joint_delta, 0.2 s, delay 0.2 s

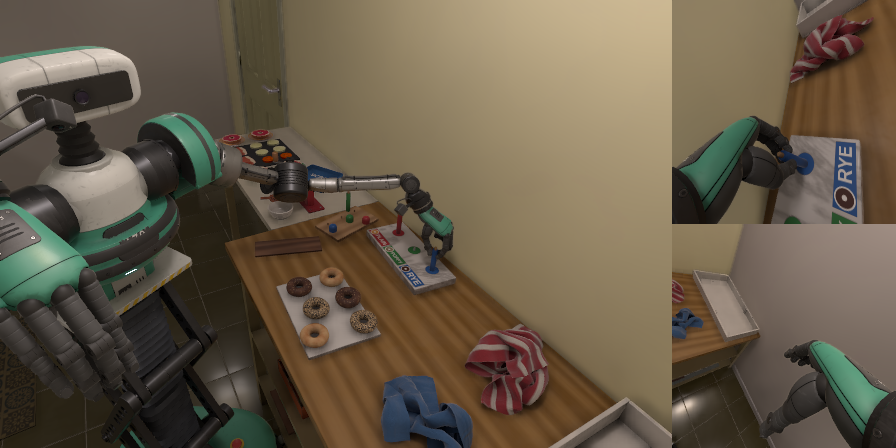R joints -5 132 36 100 117 -71 33, 446 -261 538, 0 0 -100, 100 0 0, 96, tips 15 -12 123, 21 106 124, 4 106 125, -13 107 122, -28 104 102. L joints 32 51 1 49 59 -61 -34, 510 629 90, -1 2 -100, -100 -4 1, 5, tips 20 -37 123, 23 -61 125, 6 -54 123, -10 -41 57, -21 -40 52. Torso joints 371. Base. Camera 786 -367 841, -44 71 -55, 85 53 0

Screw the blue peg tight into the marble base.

R499500500499500500499500 L571492483412546462339495t494482493i499512496m500502499r499498498l500499499
